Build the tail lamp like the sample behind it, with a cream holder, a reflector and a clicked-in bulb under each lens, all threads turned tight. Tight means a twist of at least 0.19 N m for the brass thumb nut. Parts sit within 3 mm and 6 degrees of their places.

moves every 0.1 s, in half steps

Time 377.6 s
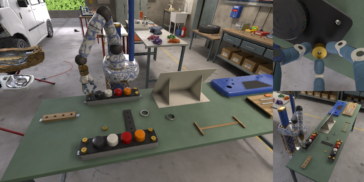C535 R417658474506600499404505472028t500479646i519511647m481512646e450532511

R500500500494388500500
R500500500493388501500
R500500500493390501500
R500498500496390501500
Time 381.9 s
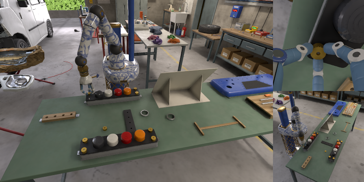C535 R416660474505600499495499400019t500481647i515509647m486507647e439531516

R506498500506618497500
R506498500506618497500
R506498500506620497500
R504498499507618496500
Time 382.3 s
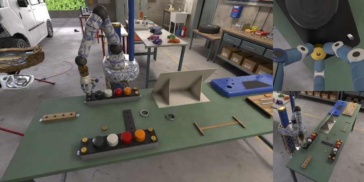C535 R416660474506600499421504439018t500483646i516508647m486510647e445532513

R504498499506618497500
R504498499506618497500t500510496i485493492m514489492
R504498499506618497500
R504498499507618499500
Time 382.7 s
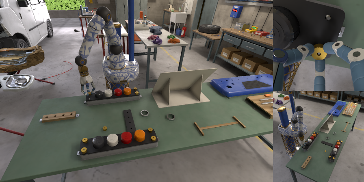C535 R416660474506600499402507521018t500484646i516508647m487511647e451533509

R504498499507620499500
R504498499506618497500t500509496i483495492m512487492
R504498499506618497500i482496492m511484492
R504498499506612497500i481498492m510483492
